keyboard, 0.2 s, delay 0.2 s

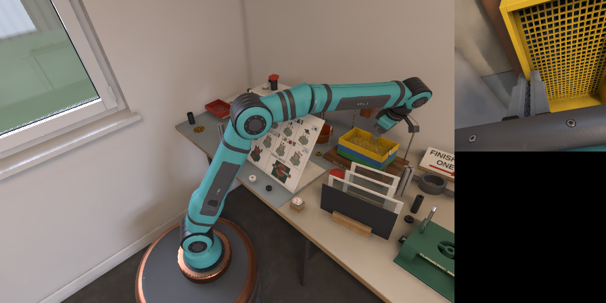R 510 652 836, -20 94 28, -81 0 -58, 3. Base. Camera 754, -9 60 79, 99 15 0

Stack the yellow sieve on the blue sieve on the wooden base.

> z21
